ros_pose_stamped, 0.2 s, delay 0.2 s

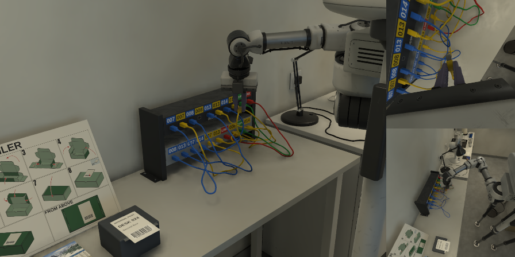R 695 -92 1005, 13 -17 -98, -81 -59 0, 13. Camera -183 848 1457, 71 -60 -38, -65 -76 -3
pose: {position: {x: 0.6952, y: -0.0919, z: 1.0048}, orientation: {x: 0.885, y: -0.453, z: 0.097, w: 0.048}}
gripper: {position: 0.0130}

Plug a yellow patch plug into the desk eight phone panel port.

pose: {position: {x: 0.7196, y: -0.0660, z: 0.9958}, orientation: {x: 0.970, y: -0.218, z: 0.106, w: 0.023}}
gripper: {position: 0.0000}
